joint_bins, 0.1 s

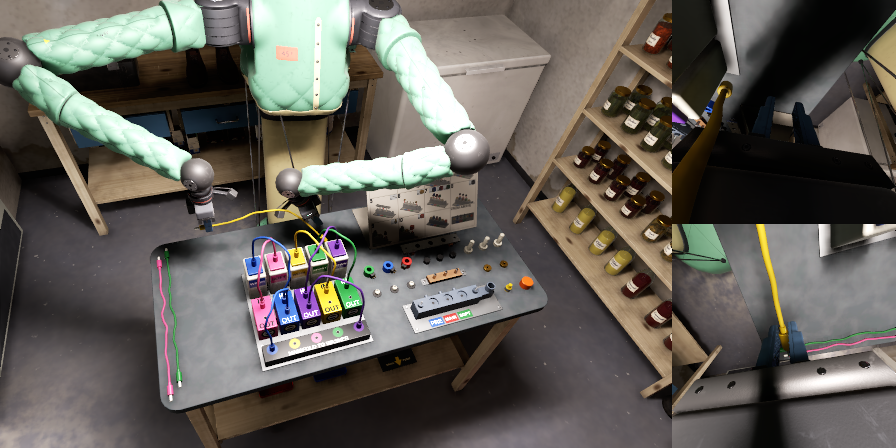R joints 98 64 -126 132 -108 66 -31, 531 -308 164, 0 0 -100, 98 18 0, 13. L joints 82 20 -117 121 -102 92 26, 470 31 99, -8 43 -90, -98 -19 0, 26. Torso joints 865. Base. Camera 1426 -118 1210, -64 14 -76, 13 99 8

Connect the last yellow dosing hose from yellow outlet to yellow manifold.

128 128 128 128 128 128 128 1 128 128 128 128 128 128 128 60 128 128 128 128
